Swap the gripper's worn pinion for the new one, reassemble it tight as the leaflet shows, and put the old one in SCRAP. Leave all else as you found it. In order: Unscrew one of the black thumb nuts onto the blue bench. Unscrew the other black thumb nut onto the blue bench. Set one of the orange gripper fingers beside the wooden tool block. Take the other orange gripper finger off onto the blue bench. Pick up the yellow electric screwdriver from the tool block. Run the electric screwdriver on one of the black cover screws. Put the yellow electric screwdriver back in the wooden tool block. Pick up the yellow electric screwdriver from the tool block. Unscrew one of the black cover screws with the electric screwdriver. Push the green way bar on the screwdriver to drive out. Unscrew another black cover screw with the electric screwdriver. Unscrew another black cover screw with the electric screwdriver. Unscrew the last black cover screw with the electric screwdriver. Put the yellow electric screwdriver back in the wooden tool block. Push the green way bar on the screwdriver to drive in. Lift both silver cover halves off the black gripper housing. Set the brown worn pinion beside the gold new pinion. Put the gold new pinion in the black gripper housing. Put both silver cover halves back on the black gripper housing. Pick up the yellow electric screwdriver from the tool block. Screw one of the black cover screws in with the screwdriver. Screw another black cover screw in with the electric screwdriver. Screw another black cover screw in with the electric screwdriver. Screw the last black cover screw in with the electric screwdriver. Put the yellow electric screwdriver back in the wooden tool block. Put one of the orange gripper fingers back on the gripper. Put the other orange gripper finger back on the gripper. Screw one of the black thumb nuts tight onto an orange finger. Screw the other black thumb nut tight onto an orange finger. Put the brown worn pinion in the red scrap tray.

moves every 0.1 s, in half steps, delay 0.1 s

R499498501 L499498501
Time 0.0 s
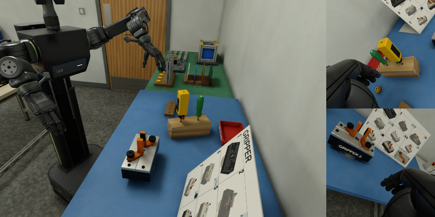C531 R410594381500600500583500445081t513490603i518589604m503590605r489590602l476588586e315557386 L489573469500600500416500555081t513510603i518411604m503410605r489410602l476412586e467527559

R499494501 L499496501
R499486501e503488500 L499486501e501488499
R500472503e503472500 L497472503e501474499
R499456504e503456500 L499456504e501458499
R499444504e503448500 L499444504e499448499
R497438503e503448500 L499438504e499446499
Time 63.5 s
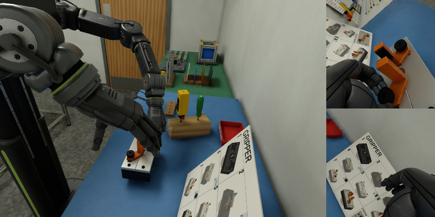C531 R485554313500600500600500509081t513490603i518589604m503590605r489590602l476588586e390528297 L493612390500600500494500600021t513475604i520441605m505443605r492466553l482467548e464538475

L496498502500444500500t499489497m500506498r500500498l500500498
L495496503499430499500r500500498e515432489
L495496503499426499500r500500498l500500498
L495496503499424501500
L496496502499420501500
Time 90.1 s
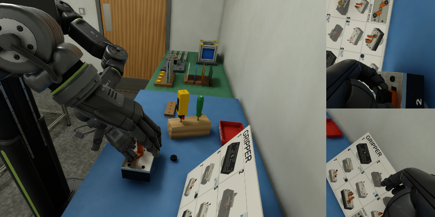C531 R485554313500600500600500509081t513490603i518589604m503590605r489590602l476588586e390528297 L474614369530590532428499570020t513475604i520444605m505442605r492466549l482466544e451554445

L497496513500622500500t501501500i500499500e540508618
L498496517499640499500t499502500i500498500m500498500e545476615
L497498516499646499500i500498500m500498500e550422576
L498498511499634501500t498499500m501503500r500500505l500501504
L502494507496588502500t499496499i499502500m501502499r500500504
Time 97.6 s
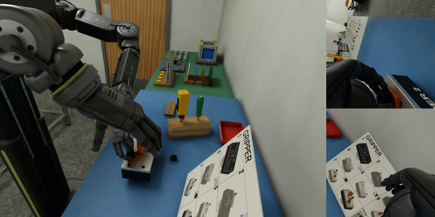C531 R485554313500600500600500509081t513490603i518589604m503590605r489590602l476588586e390528297 L474614370544589490525499597022t513476604i520442605m505441605r492466555l482467549e463539463

L502494491497364497500l501499498e433602425
L502494491497378497500r500500498e433576413
L498496493499394499500t500486496r500500498l500500498e457510401
L498496496500412497500i499506499r500500498l500500498e487426385
L501494501501442496500e503410409
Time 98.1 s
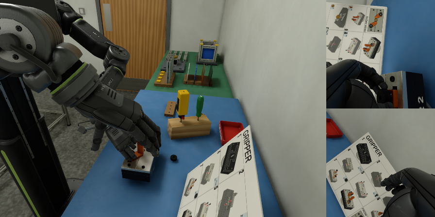C531 R484554313500600500600500509081t513490603i518589604m503590605r489590602l476588586e390528297 L474614369534590528438499578021t513475604i520442605m505441605r492466551l483466546e451558449

L504494504501470496500t502486496r500500498l500500498
hold
hold
Lr500499499l500499499
L499496504500512500500t501490497i499504499m500506498
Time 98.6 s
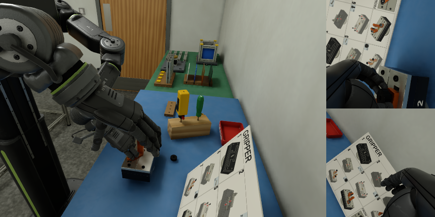C531 R485554313500600500600500509081t513490603i518589604m503590605r489590602l476588586e390528297 L474614369527589537420500559021t513475604i520442605m505441605r492467549l482466544e451547438

L496498507500554500500t500497499i500501499m500502499r500500501l500500501e520524558
L495498509500598500500t499501500i500499500m500499500r500501501l500501501e529546612
L497498513499630499500t499501500i500499500m500498500e538530632
L498496514499642499500t499502500i500498500m500498500
L498498514499646499500i500498500m500498500
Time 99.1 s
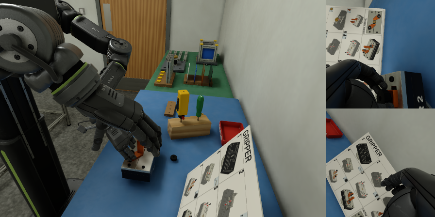C531 R485554313500600500600500509081t513490603i518589604m503590605r489590602l476588586e390528297 L474614369540589522455499589024t514477605i520441605m506439606r492467549l482467544e456551453

L498498511499634501500t499500500i499500500m500504500r499499507l501501506e544382526
L502494507496588502500t499500500m500506500e530396497
L504492504496530502500i500499500l500500505
L499496499499460501500t500495499i500502500m500501499r500500501e487554512
L496498496499406501500t500488497i500505499m499503498r500500498l500499498
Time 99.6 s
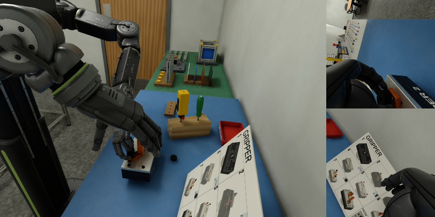C531 R485554313500600500600500509081t513490603i518589604m503590605r489590602l476588586e390528297 L474613370543589485533499594025t513478605i519440605m506442606r491466555l482468550e463536462

L500496494499372499500t501483495i499507498m499505497e448616465
L501492493496362496500t503485496r500500497e435602429
L501492493497374495500i499506499m500508497l501500498e433578413
L497496492497392497500r500500498e450528402
L497496495500412497500t500490497i500505499m500506498l500500499e485438390
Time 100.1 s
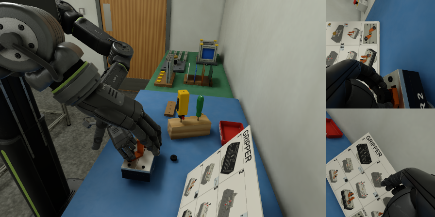C531 R484554313500600500600500509081t513490603i518589604m503590605r489590602l476588586e390528297 L474614370539589522453499588021t513475604i520441605m505441605r491466553l482467548e453557454

L499496501500480497500t500496499i500502499m500502499e519430455
L501494508500556497500t501500500i500499500m500499500r500500501l500500501e532476545
L497496513500614500500t501501500i500498500m500498500e539508610
L497496516500636500500e544484616
L497498516499644499500e548434585
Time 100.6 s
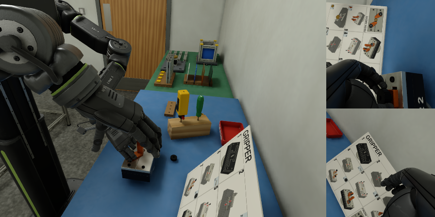C531 R485554313500600500600500509081t513490603i518589604m503590605r489590602l476588586e390528297 L474614369539589523452499588024t514476604i520440605m505440605r492466552l482467547e455551452

L497500513499640501500t499500500i500499500m500502500r500500503l500501503e547382528
L501496508497600500500t499499500m500501500
L507492504496544502500t500493498i500503500m500503499r500500501l500500501
L500494500497472500500t501488496i499506499m500505498r500500497l501500498e491540510
L497496497500416500500r500500497
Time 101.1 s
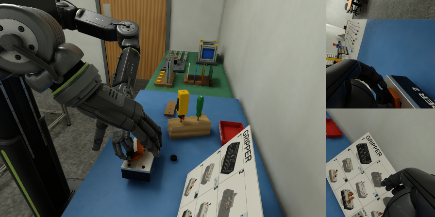C531 R485554313500600500600500509081t513490603i518589604m503590605r489590602l476588586e390528297 L474614370543589485534499594024t513476604i520439605m505440605r492466555l482467550e463535462

L500494494499376499500t500488497m500505499l501500498
L502492491497360497500t501488497m500506499r500500498l501500498
L501494493497370497500i500505499m500507498r500500498e433586416
L500496494498388496500r500500498l500500498e443544407
L498498496500406497500t499489497e479452388
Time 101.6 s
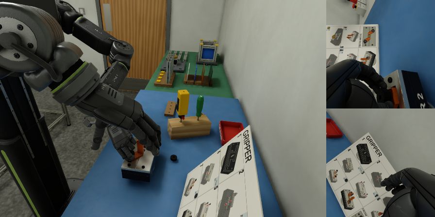C531 R484554313500600500600500509081t513490603i518589604m503590605r489590602l476588586e390528297 L474613369540590520456499590021t514474604i520441605m505440605r492466551l483467546e454556455

L500496503500464497500t500495499i499502500m500503500
L501494508500540497500t501500500i500499500m500500501r500500501l500500501e531464528
L499496513501604499500t502501500i500498500m500499500e536506601
L497496516499634499500i500498500e541492617
L500498516499644499500e547446592
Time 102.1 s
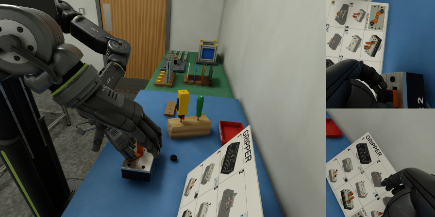C531 R485554313500600500600500509081t513490603i518589604m503590605r489590602l476588586e390528297 L474613369538589524448499585023t515475604i520440605m505439606r492467551l482467546e455551451

L497500513499644501500t497502500m500501500r500500504l500500503e549386541
L501496508497608500500t498499500l500500504e536386502
L506492505t499493498i500503500m500504499r500499502l500500502
L500494500497486500500t500487496i499505499m500506498r500499498l500499498
L497498497499426501500t500486496i499506499m500506498l501500498e474596509
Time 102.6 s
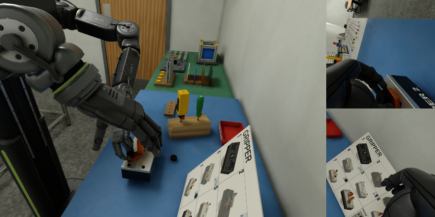C531 R485554313500600500600500509081t513490603i518589604m503590605r489590602l476588586e390528297 L474614370544589485534499594024t514476604i520440605m505440605r492466555l482467550e463535462

L498496496499382501500m500506498r500500498l501499498
L502494491497362497500m500507498r500500498l501500498
L502492491497366497500r500500498e431590418
L502494494498382496500m499508498r500500498l500500498e438554407
L500498494500398497500m499507498e472462387
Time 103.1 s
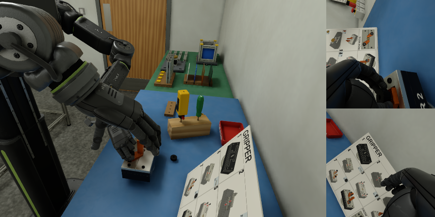C531 R484554313500600500600500509081t513490603i518589604m503590605r489590602l476588586e390528297 L474614369541589519460499591021t514474604i520441605m506440605r492466551l483467546e454556456

L501496501500454497500t500495499i500502500m500503499e510426429
L501494508500532497500t501500500i500499500m501500500r500500501l500500501e531458519
L499496513501598499500t501501500m501499500e536504598
L498498517501632499500i500498500e541496619
L498498517499644499500t499500500i500499500m500499500e547452598
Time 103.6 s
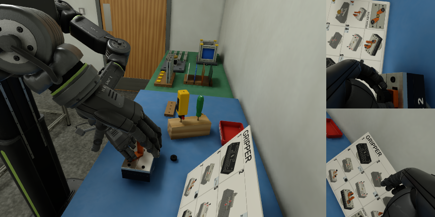C531 R485554313500600500600500509081t513490603i518589604m503590605r489590602l476588586e391528297 L474613369537589525446499584023t515475604i520440605m506439605r492466551l482467546e455551450

L495500514499648501500t498502500i500499500m499500500r500500502l500500502e550392549
L499496510496614502500t498501500r500500504l500501504e537384509
L506490505t499495499i500502500m499504499l500500503e521418492
L500494500496494502500t500488497i500505499m500506498r500500499l500500499e498514509
L494496498499432501500t501485496i499506499m500507498l501500498e475590510
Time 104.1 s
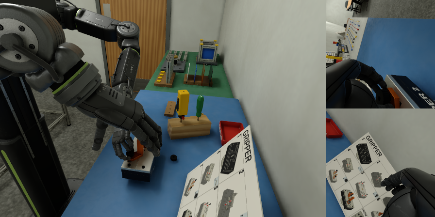C531 R485554313500600500600500509081t513490603i518589604m503590605r489590602l476588586e390528297 L474614370543589485533499594025t513476604i520439605m505439605r492466554l482467549e463535462

L496496496500386500500t501487496l501500498
L501494493497362497500t503487496r500500498l501500498
L502494491498366496500i500505499m500507498r500500498e431594418
L499494492498380496500r500500498l500500498e436560406
L495498493499396499500r499500498l500500498e471470386
